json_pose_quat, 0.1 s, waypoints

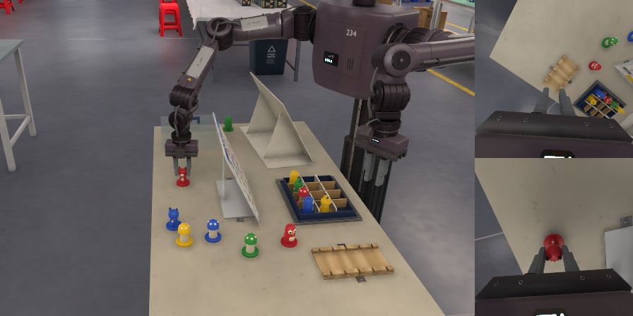R 541 -314 48, 0 0 -100, -78 63 0, 32. L 437 382 312, 0 0 -100, 5 -100 0, 20. Base. Camera 1290 903 840, -56 -69 -46, -78 62 3
{"right": {"position": [0.541, -0.314, 0.048], "rotation": [0.000, 0.430, -0.903, -0.001], "gripper": 0.032}, "left": {"position": [0.437, 0.382, 0.312], "rotation": [0.002, 1.000, 0.025, -0.002], "gripper": 0.020}, "base": [0.000, 0.000, 0.000]}

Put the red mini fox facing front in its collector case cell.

{"right": {"position": [0.542, -0.314, 0.078], "rotation": [0.000, 0.433, -0.901, -0.001], "gripper": 0.022}, "left": {"rotation": [-0.001, 1.000, 0.025, 0.002]}}
